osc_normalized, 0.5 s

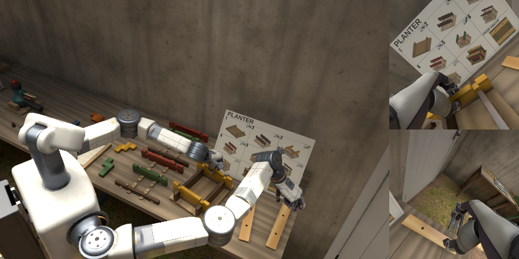R 748 -363 995, 0 1 -100, 41 -91 0, 54, tips 15 12 124, 24 81 125, 6 81 125, -10 40 66, -22 39 59. L 672 -23 929, 5 1 -100, -97 -23 -5, 13, tips 14 -31 124, 24 -60 126, 5 -60 126, -10 -43 56, -22 -42 51. Base. Camera -14 -735 1994, 47 60 -64, 80 -60 2

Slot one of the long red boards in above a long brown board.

[0.000, 0.000, 0.000, 0.000, 0.000, 0.000, -0.12, 0.000, 0.000, 0.000, 0.000, 0.000, 0.000, 0.000, 0.000, 0.000, 0.000, 0.000, 0.000, 0.000, 0.000, 0.000, 0.102, 0.366, 0.210, -0.002, 0.012, 0.054, 0.50, 0.002, 0.017, 0.000, -0.003, -0.028, 0.000, 0.003, -0.030, 0.000, 0.004, 0.008, 0.035, -0.001, 0.009, 0.026, 0.000, 0.000, 0.000]
